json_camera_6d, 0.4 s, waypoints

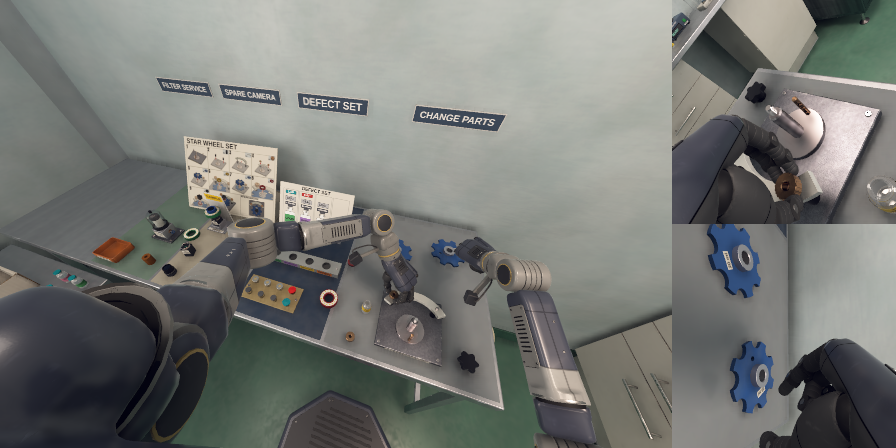R 409 117 687, 49 36 80, -50 -63 59, 24, tips 15 20 124, 16 73 126, 6 44 74, -10 40 66, -21 39 59. L 169 206 659, 1 69 73, -65 -55 53, 16, tips 15 -32 123, 24 -62 125, 6 -64 125, -10 -41 57, -21 -40 52. Base. Camera 1574, 0 -68 -73
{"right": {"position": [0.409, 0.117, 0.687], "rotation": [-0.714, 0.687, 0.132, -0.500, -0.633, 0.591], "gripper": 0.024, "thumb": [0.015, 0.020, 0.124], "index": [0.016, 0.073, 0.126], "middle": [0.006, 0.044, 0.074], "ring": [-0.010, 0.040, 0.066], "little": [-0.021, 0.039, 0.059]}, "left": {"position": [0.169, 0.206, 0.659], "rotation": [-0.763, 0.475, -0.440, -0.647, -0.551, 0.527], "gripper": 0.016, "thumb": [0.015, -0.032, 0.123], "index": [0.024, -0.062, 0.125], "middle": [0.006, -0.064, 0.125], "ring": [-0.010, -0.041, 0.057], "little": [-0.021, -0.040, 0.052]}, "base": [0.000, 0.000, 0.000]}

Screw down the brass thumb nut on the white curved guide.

{"right": {"position": [0.410, 0.117, 0.688], "rotation": [-0.714, 0.688, 0.131, -0.500, -0.632, 0.591], "gripper": 0.024, "thumb": [0.015, 0.020, 0.124], "index": [0.015, 0.073, 0.126], "middle": [0.006, 0.044, 0.074], "ring": [-0.010, 0.040, 0.066], "little": [-0.021, 0.039, 0.059]}, "left": {"position": [0.171, 0.206, 0.659], "rotation": [-0.979, -0.147, 0.139, 0.202, -0.706, 0.679], "gripper": 0.002, "thumb": [0.015, -0.043, 0.120], "index": [0.023, -0.055, 0.123], "middle": [0.006, -0.058, 0.123], "ring": [-0.010, -0.043, 0.056], "little": [-0.022, -0.042, 0.050]}, "base": [0.000, 0.000, 0.000]}
